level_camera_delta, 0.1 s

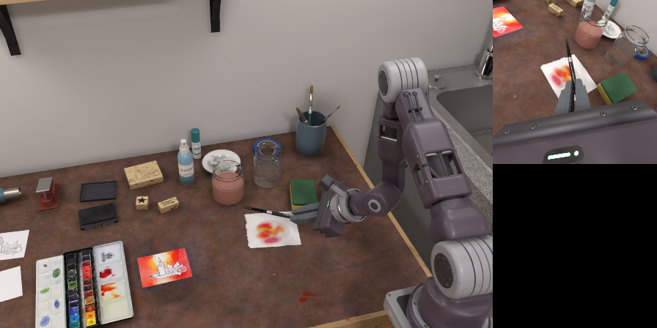R 123 892 855, -57 68 47, 28 -38 88, 6. Camera 973, 0 65 76, 100 0 0

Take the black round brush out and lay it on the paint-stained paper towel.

R505520489482516511494
